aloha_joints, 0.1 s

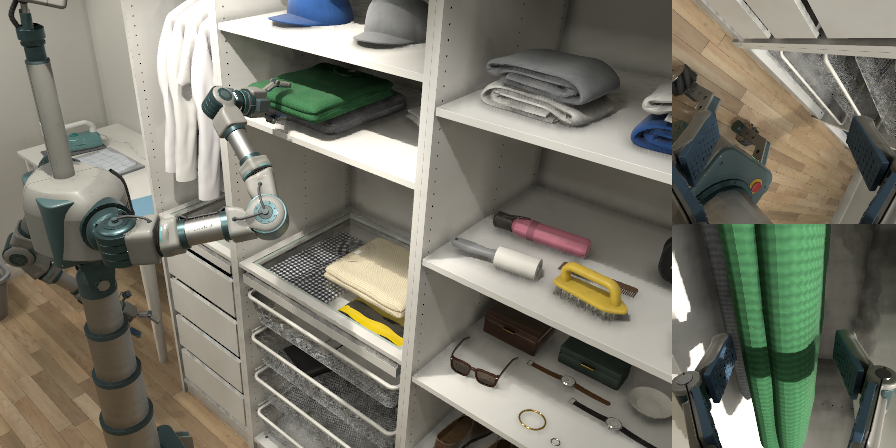R joints 95 35 -47 115 -139 92 -39, 546 -137 1584, 97 14 -21, 20 3 98, 76. L joints -31 28 -16 77 124 -8 145, 210 299 680, 63 -27 -73, 56 -50 66, 96. Torso joints 551. Base. Camera -333 -1509 2133, 53 69 -50, 79 -61 0
[-0.533, 0.482, -0.282, 1.341, 2.172, -0.136, 2.530, 1.00, 1.654, 0.605, -0.822, 2.007, -2.429, 1.607, -0.675, 0.80, 0.551, 0.000, 0.000, 0.000]

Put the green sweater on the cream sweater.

[-0.534, 0.482, -0.282, 1.342, 2.172, -0.135, 2.529, 1.00, 1.622, 0.614, -0.838, 2.015, -2.497, 1.545, -0.668, 0.80, 0.551, 0.000, 0.000, 0.000]
